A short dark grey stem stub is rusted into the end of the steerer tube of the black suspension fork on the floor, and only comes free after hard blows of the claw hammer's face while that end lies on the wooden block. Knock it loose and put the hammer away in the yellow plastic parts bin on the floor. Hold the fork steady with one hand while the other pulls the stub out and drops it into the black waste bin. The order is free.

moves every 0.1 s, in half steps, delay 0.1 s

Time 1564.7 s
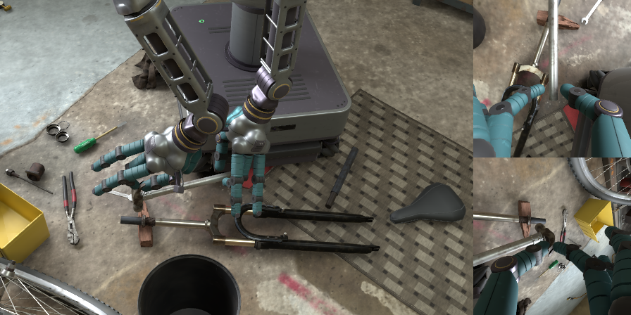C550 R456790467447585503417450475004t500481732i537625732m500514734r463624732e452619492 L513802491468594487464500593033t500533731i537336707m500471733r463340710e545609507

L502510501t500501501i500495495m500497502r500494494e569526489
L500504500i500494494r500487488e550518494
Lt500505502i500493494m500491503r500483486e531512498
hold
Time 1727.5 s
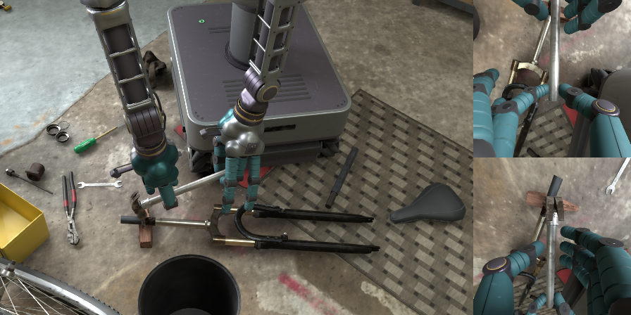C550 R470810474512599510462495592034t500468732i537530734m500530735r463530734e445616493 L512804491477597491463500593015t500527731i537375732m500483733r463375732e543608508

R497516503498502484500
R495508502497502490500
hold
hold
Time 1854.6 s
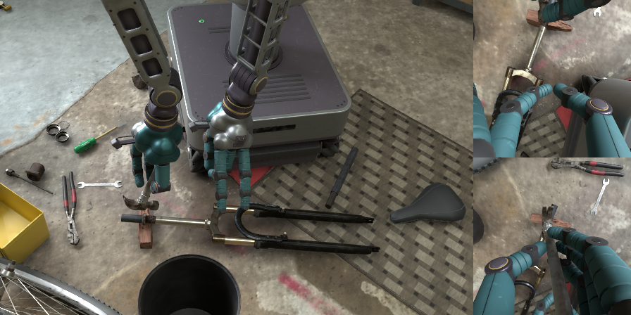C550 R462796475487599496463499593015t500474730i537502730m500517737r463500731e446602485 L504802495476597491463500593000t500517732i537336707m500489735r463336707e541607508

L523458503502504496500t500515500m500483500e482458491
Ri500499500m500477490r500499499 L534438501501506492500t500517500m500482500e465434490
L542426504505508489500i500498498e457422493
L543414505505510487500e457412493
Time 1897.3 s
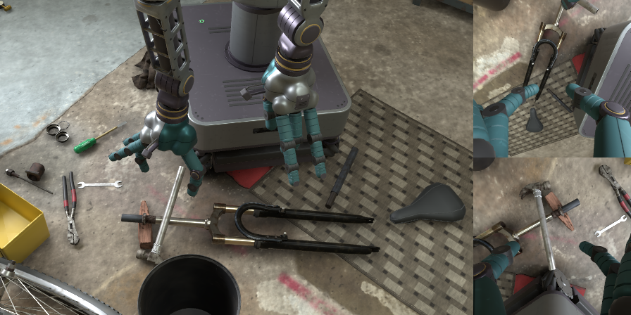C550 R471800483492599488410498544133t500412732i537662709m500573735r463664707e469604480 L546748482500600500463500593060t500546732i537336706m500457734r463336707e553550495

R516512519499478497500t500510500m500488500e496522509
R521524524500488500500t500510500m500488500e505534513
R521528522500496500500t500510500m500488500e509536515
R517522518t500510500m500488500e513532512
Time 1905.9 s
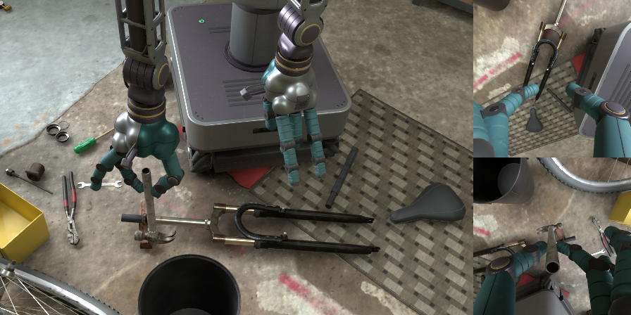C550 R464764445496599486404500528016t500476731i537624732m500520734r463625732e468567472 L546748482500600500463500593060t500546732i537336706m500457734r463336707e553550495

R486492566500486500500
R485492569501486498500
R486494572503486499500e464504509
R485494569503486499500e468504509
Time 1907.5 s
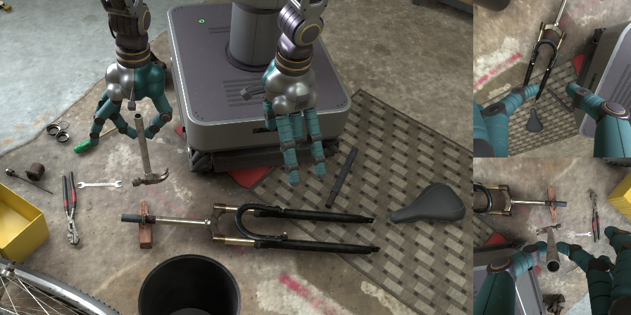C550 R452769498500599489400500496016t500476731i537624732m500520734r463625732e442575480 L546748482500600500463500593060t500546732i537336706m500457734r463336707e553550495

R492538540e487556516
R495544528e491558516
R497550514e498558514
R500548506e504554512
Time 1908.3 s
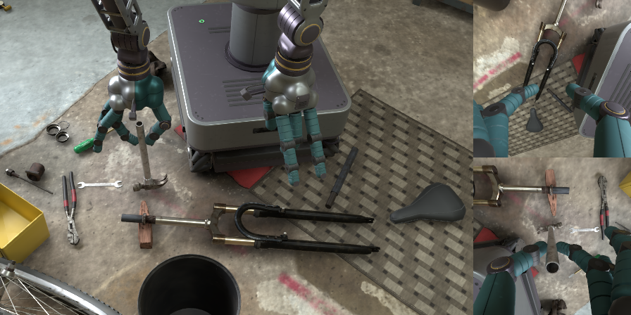C550 R450788507501599490400500496016t500476731i537624732m500520734r463625732e439594486 L546748482500600500463500593060t500546732i537336706m500457734r463336707e553550495

R500500522502500501500
R499496534
R500496548502500501500
R497500559504500500500
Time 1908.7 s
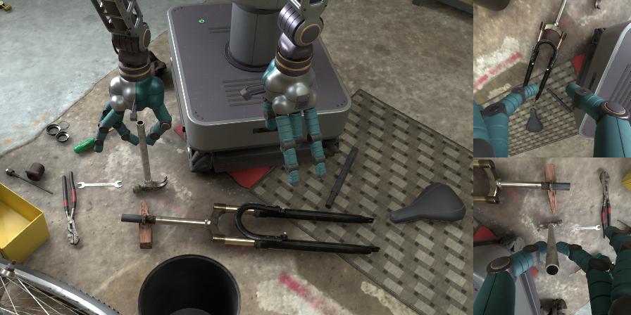C550 R450790510501600491400500496016t500476731i537624732m500520734r463625732e439597487 L546748482500600500463500593060t500546732i537336706m500457734r463336707e554550495

R499504566504500500500
R497510570504500500500
R499524575504500500500e499544519
R498534575506500500500e502554522
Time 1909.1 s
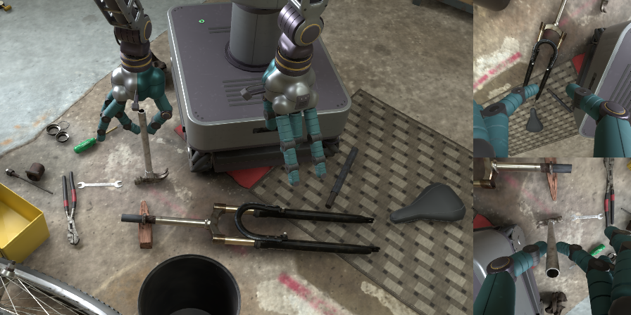C550 R449791523500600494400500495015t500476731i537624732m500519733r463625732e437601490 L546748482500600500463500593060t500546732i537336706m500457734r463336707e554550495

R499544571e499562528
R498548568504500502500
R499554565
R500558558502500501500
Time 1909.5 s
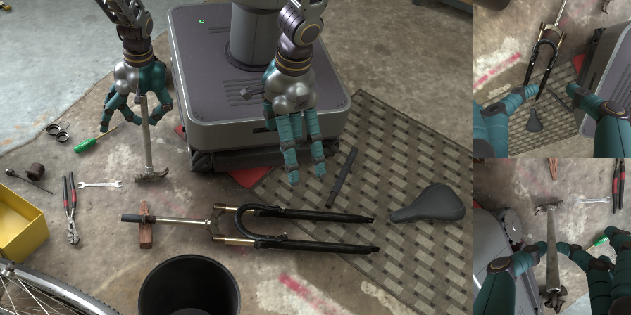C550 R448798539500600497400500495015t500476731i537624732m500520733r463625732e436611495 L546748482500600500463500593060t500546732i537336706m500457734r463336707e554551495

R500564554
R500570548
R500570543502500501500
R499564539e517564542
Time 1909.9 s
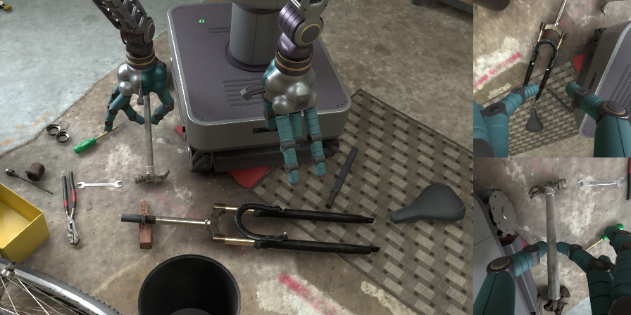C550 R448811550501600498400501495015t500476731i537624732m500520733r463625732e434625504 L546748482500600500463500593060t500546732i537336706m500457734r463336707e554551495

R499560530
R500558526501500503500
R499552517
R499544513501500503500
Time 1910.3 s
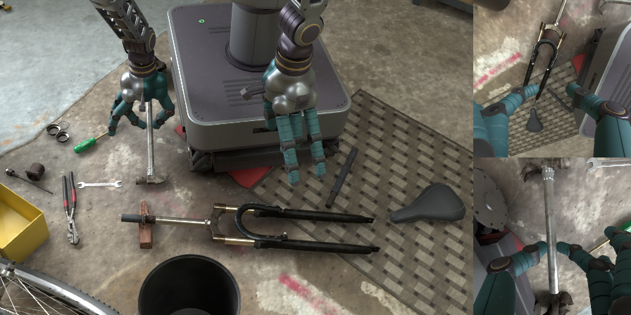C550 R448825557501600499400501495015t500476731i537624732m500520733r463625732e435637514 L546748482500600500463500593060t500546732i537336706m500457734r463336707e554550495

R499534508
R500526504501500503500
R501512503
hold
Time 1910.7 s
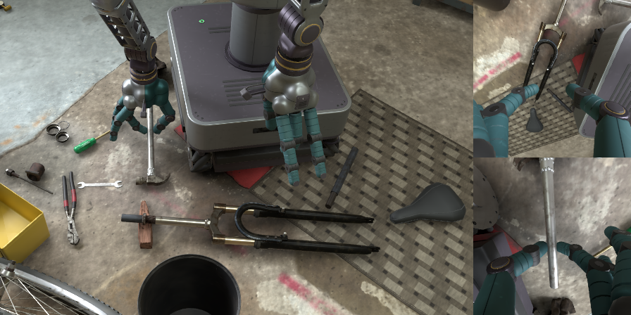C550 R447833560501600499400501495015t500476731i537624732m500520734r463625732e437644520 L546748482500600500463500593060t500546732i537336706m500457734r463336707e554550495

hold
hold
hold
R500506500
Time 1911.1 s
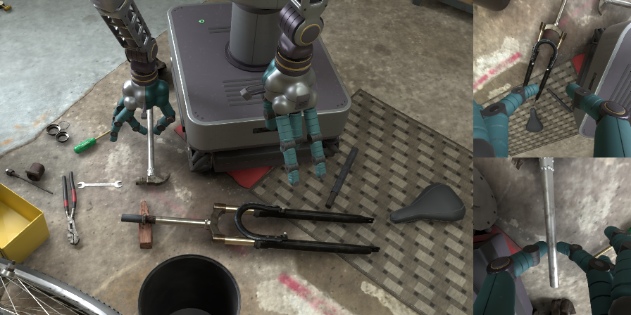C550 R447834560500600499400500495015t500476731i537624732m500520734r463625732e437644520 L546748482500600500463500593060t500546732i537336706m500457734r463336707e554551495

R499516502
R499522502
R499520502t500513496m500480492
R500512500t500504499m500493498
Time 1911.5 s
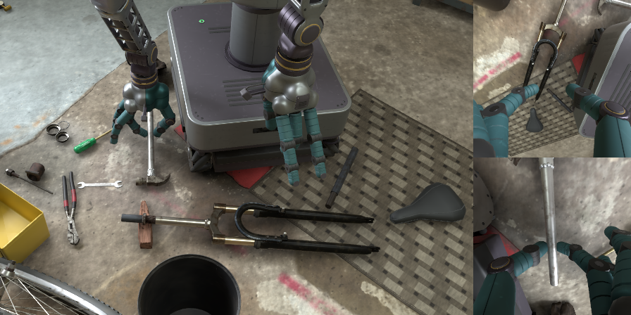C550 R447838560501600499400501495016t500476731i537624732m500520734r463625732e438646522 L546748482500600500463500593060t500546732i537336706m500457734r463336707e554551495

Rt500499500m500500499
Rt500498500m500501500
Rt500498500m500500499
Rt500497500m500501500
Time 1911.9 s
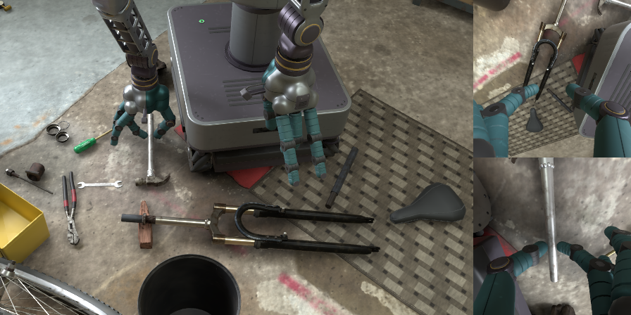C550 R447839560500600500400500495019t500475731i537624732m500522734r463625732e439648524 L546748482500600500463500593060t500546732i537336706m500457734r463336707e554550495

Rt500491500i500518491m500509500r500519490
Rt500490500i500527485m500511500r500527485
Rt500492501i500523487r500526485
Rt500495501i500523484r500521485
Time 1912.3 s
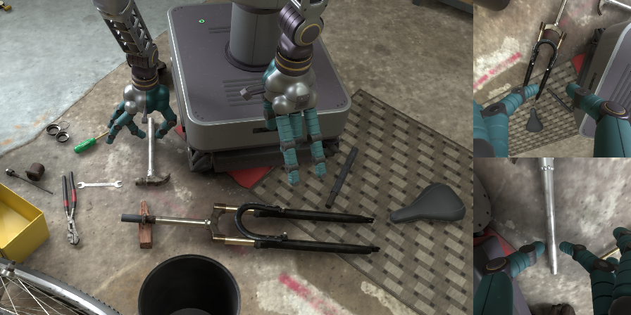C550 R447839560500600500400500495035t500467731i537643722m500530734r463645721e439648523 L546748482500600500463500593060t500546732i537336706m500457734r463336707e554551495

Ri500516488r500514489
Rr500510492
Ri500506495r500505495
Rr500502498
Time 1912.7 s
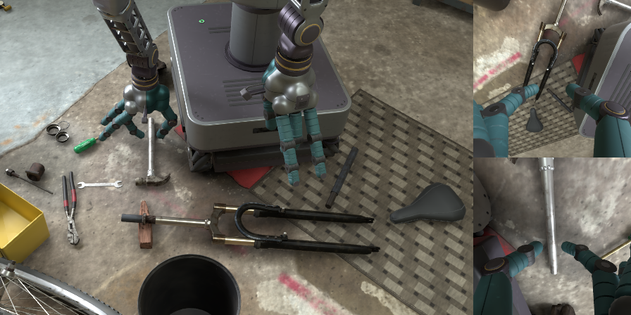C550 R447839560500600500400500495041t500464732i537661709m500533734r463663708e439648523 L546748482500600500463500593060t500546732i537336706m500457734r463336707e554551495

hold
Ri500501499r500506494
R500486500t500498500m500502500r500506494
R500466500e497480475
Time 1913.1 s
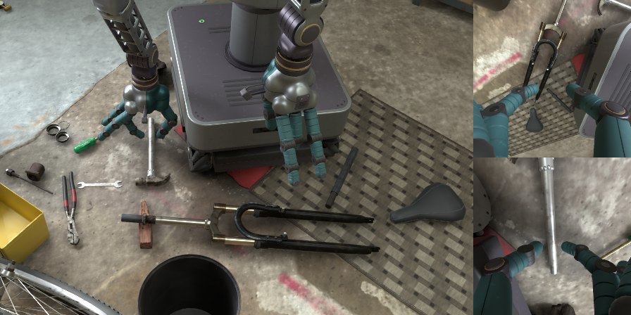C550 R447839560500600500400500495041t500464732i537664707m500533734r463660711e439648523 L546748482500600500463500593060t500546732i537336706m500457734r463336707e554551495

R500444496r500506494e493462460
R498428488e487448452
R494424472e484438448
R490428451e485434446
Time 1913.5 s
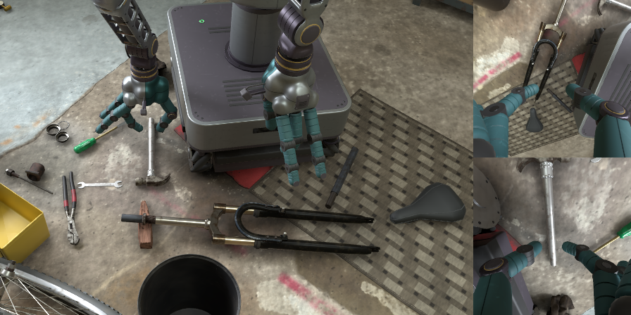C550 R447827559499600499400499495044t500462732i537664706m500535734r463659711e438641516 L546748482500600500463500593060t500546732i537336706m500457734r463336707e554550495

R490434435
R487436426
R488438428
R488442430
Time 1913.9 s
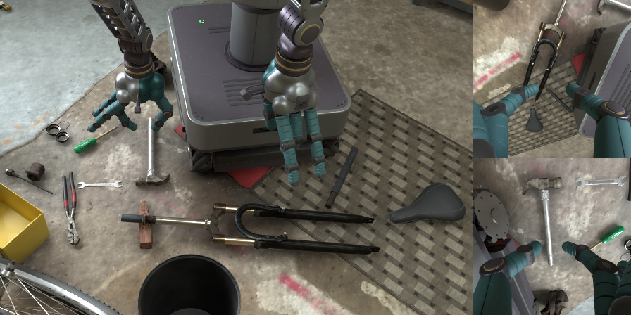C550 R445814546499600499400499495045t500462732i537664706m500535734r463659711e436627505 L546748482500600500463499593060t500546732i537336706m500457734r463336707e554551495

R489448437
R490454444
R494462456
R495470465e501468483
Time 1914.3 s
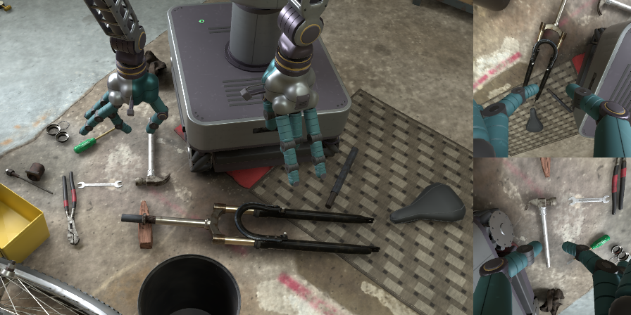C550 R443804534500600500400500495045t500462732i537664706m500535734r463659711e435614497 L546748482500600500463500593060t500546732i537336706m500457734r463336707e554551495

R496478479
R498488488
hold
hold
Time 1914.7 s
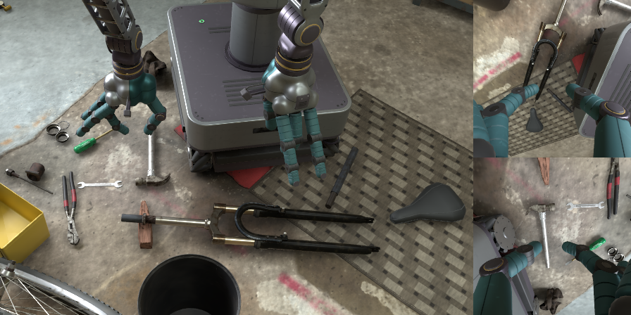C550 R442801530500600500400500495045t500462732i537664706m500535734r463659711e435609494 L546748482500600500463500593060t500546732i537336706m500457734r463336707e554550495

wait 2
Lt500511504i500506506m500489503r500507506
Lt500535508i500521516m500470506r500516513
Lt500559504i500530521m500442504r500531521
Lt500559498i500535521m500441499r500538522
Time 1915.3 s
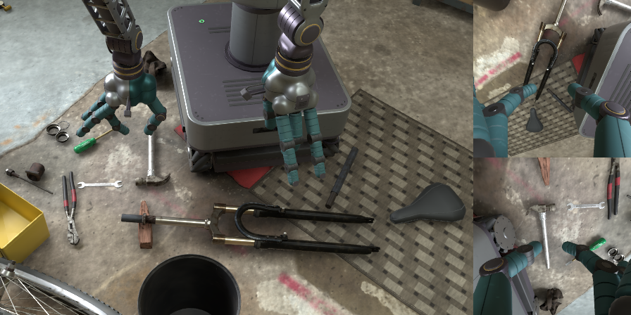C550 R442801530500600500400500495045t500462732i537664706m500535734r463659711e435609494 L546748482500600500463500593081t500556736i537342712m500446738r463342712e554550495

Lt500544493i500524513m500457494r500530515
Lt500524494i500519508m500478494r500519508
Lt500507498
Lt500504499
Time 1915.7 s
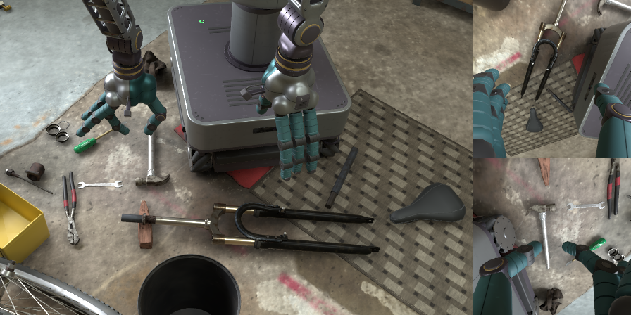C550 R442801530500600500400500495045t500462732i537664706m500535734r463659711e435609494 L546748482500600500463500593199t500614734i537377733m500387736r463380734e554550495

Lt500504498
R501496498500498500500 L500494500498498499500t500497498i500505500m500504500r500504500
R506498490499490502500 L501490498498490499500t500490499i500510500m500509500r500510500
R511498479497480503500 L500482496500480500500t500489500i500511500m500512500r500511500
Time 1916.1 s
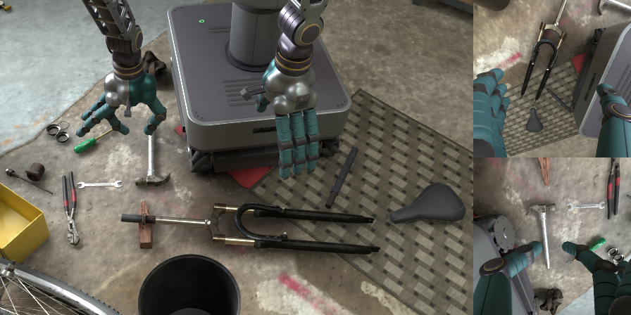C550 R442801529500600500400500495045t500462732i537664706m500535734r463659711e435609494 L546748482500600500463500593202t500617732i537384735m500384735r463384735e553550495

R517500468496472505500 L502476494500472500500t500491500i500511500m500511500r500511500
R516500461496468505500 L501470492500466500500t500493500i500511500m500511500r500511500
R520500456496464505500 L500470494500464500500t500495500i500511500m500511500r500511500
R520500456496462505500 L501470492500462500500t500495499i500511499m500511499r500510499
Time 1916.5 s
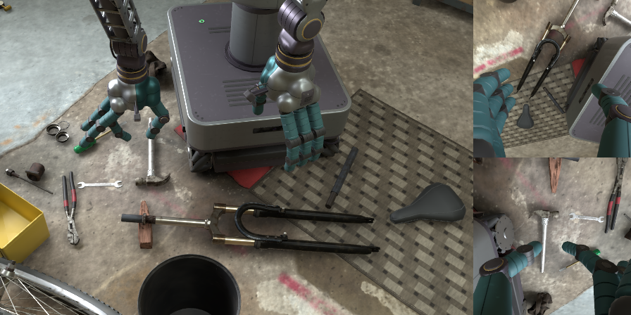C550 R445802523498600497403498477045t500462732i537664706m500535734r463659711e444610490 L546744481500600500446500584177t500604732i537399735m500399735r463399735e553546495

R521500454495462507500 L501470492499462502500t500494499i500511499m500511499r500510499
R521500454495464507500 L499468491499464502500t500493500i500511500m500511500r500511500
R522500457495464507500e586510479 L499468493502464501500t500492500i500513500m500513500r500512500e528480496
R520500456493464506500e584510485 L499468491502464501500t500491500i500513500m500513500r500513500e529480497
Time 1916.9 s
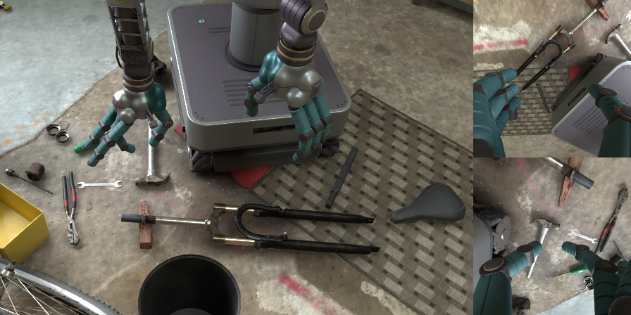C550 R449802514497600494412494452045t500462732i537664706m500535734r463659711e458610485 L546738479500600499425500567156t500598732i537413734m500413734r463412734e555541496

R520502456493462506500 L499468491500464500500t500490500i500512500m500512500r500512500e529480497
R520500456495464507500 L501470492500464500500t500490500i500512500m500513500r500512500e522482498
R520500456495464507500 L499470491500464500500t500490500i500513500m500513500r500512500e520482499
R520500456493464506500 L501470492500462500500t500489500i500512500m500512500r500512500e520482499
